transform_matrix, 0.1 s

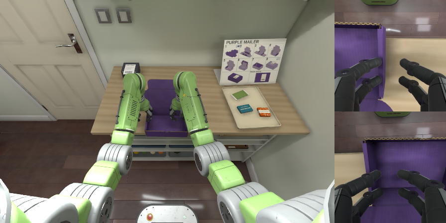R 568 -65 101, 2 2 -100, 1 100 2, 27, tips 18 -23 146, 18 20 145, -18 21 145, -18 -21 145. L 577 134 83, 1 -2 -100, 2 100 -2, 31, tips 18 24 146, 18 -23 147, -18 -23 147, -18 24 146. Base. Head 0 53. Camera 102 0 759, 60 0 -80, 0 -100 0
right matrix: -1.000 0.011 0.018 0.568 0.011 1.000 0.021 -0.065 -0.018 0.022 -1.000 0.101; gripper: 0.027; thumb: 0.018 -0.023 0.146; index: 0.018 0.020 0.145; middle: -0.018 0.021 0.145; ring: -0.018 -0.021 0.145
left matrix: -1.000 0.021 0.007 0.577 0.021 1.000 -0.020 0.134 -0.007 -0.019 -1.000 0.083; gripper: 0.031; thumb: 0.018 0.024 0.146; index: 0.018 -0.023 0.147; middle: -0.018 -0.023 0.147; ring: -0.018 0.024 0.146
base: 0.000 0.000 0.000
head: 0.001 0.923

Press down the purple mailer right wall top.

right matrix: -1.000 0.011 0.009 0.568 0.012 1.000 0.019 -0.102 -0.009 0.020 -1.000 0.099; gripper: 0.032; thumb: 0.018 -0.025 0.147; index: 0.018 0.024 0.146; middle: -0.018 0.024 0.147; ring: -0.018 -0.024 0.146
left matrix: -1.000 0.017 0.002 0.576 0.017 1.000 0.001 0.135 -0.002 0.001 -1.000 0.070; gripper: 0.036; index: 0.018 -0.029 0.150; middle: -0.018 -0.029 0.149
